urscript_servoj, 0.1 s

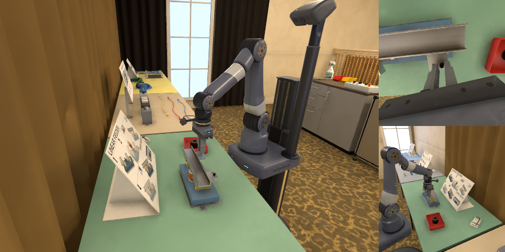R joints -8 20 100 0 60 -168, 432 49 121, 0 0 -100, -8 -100 0, 15. Torso joints 492. Base. Camera 900 779 586, -45 -81 -38, -88 48 2
servoj([-0.1330, 0.3524, 1.7408, -0.0047, 1.0455, -2.9238])
rq_move(221)
set_torso([0.492])
set_base([0.000, 0.000, 0.0000])

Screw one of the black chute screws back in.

servoj([-0.1322, 0.3543, 1.7400, -0.0056, 1.0464, -2.6226])
rq_move(253)
set_base([0.000, 0.000, -0.0006])
